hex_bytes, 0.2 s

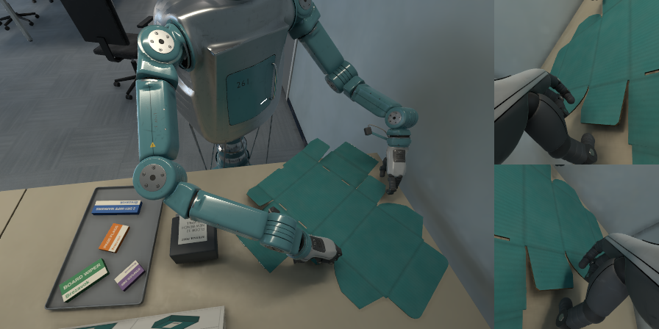R 187 651 184, 9 99 -11, 100 -9 3, 37, tips 16 11 112, 15 82 113, 6 44 74. L 469 652 434, 10 99 -10, 14 9 99, 37, tips 16 -11 113, 15 -82 114, 6 -44 74. Base. Camera 1464, 0 78 62, 100 0 0

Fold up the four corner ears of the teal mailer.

8008008008008008009E18008008008008008008008008008008008008008008009EA7F38027FF800800800800800800800800800
